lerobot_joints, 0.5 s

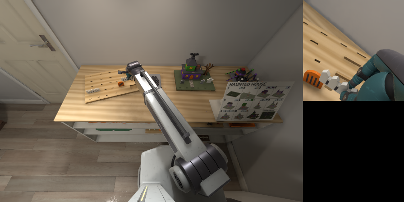R joints -28 89 117 0 -50 17, 676 355 127, -3 18 -98, 97 24 1, 0, tips 21 39 123, 21 55 121, 5 29 74, -8 26 70, -18 29 63. Torso joints 613. Base. Head 0 57. Camera 24 172 799, 54 0 -84, 0 -100 0
{"j1.pos": -27.7, "j2.pos": 88.7, "j3.pos": 116.5, "j4.pos": -0.3, "j5.pos": -49.7, "j6.pos": 17.5, "grip.pos": 0, "thumb_x.pos": 21.3, "thumb_y.pos": 38.9, "thumb_z.pos": 122.6, "index_x.pos": 21.1, "index_y.pos": 55.5, "index_z.pos": 121.3, "middle_x.pos": 5.1, "middle_y.pos": 28.9, "middle_z.pos": 73.9, "ring_x.pos": -8.0, "ring_y.pos": 25.9, "ring_z.pos": 70.0, "little_x.pos": -17.7, "little_y.pos": 28.7, "little_z.pos": 63.5, "t1.pos": 613.2, "forward.pos": 0.0, "left.pos": 0.0, "turn_left.pos": 0.0, "pan.pos": 0.0, "tilt.pos": 57.3}

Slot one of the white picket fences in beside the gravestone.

{"j1.pos": -16.0, "j2.pos": 89.1, "j3.pos": 74.9, "j4.pos": 6.9, "j5.pos": -51.1, "j6.pos": 5.6, "grip.pos": 0, "thumb_x.pos": 22.4, "thumb_y.pos": 47.6, "thumb_z.pos": 119.5, "index_x.pos": 20.7, "index_y.pos": 49.5, "index_z.pos": 119.2, "middle_x.pos": 5.1, "middle_y.pos": 28.9, "middle_z.pos": 73.9, "ring_x.pos": -8.4, "ring_y.pos": 25.6, "ring_z.pos": 68.5, "little_x.pos": -16.5, "little_y.pos": 28.8, "little_z.pos": 65.2, "t1.pos": 613.2, "forward.pos": 0.0, "left.pos": -0.1, "turn_left.pos": 0.0, "pan.pos": 0.0, "tilt.pos": 57.2}
